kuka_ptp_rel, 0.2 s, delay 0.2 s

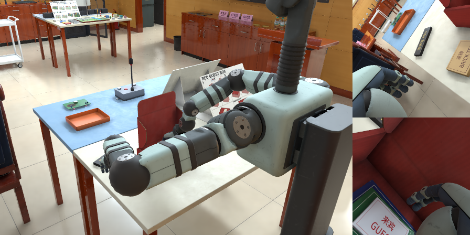R joints 88 -2 58 72 50 28 -15, 558 25 847, -1 1 -100, 100 1 -1, 64, tips 12 1 104, 20 77 106, 5 78 105, -9 34 55. L joints 142 92 22 117 35 17 -84, 443 379 934, 7 -1 -100, -98 16 -7, 73, tips 12 4 104, 17 -83 106, 3 -82 105, -11 -83 103. Torso joints 797. Base. Camera -381 788 1629, 68 -58 -45, -64 -77 2

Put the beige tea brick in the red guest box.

R: PTP_REL {A1 3.01, A2 4.93, A3 0.95, A4 12.00, A5 3.42, A6 3.75, A7 4.93}
R: GRIP(64.2)
L: PTP_REL {A1 -8.60, A2 -15.16, A3 3.69, A4 -2.79, A5 -1.45, A6 4.42, A7 16.72}
L: GRIP(80.6)
SET_torso({t1 -1.5})
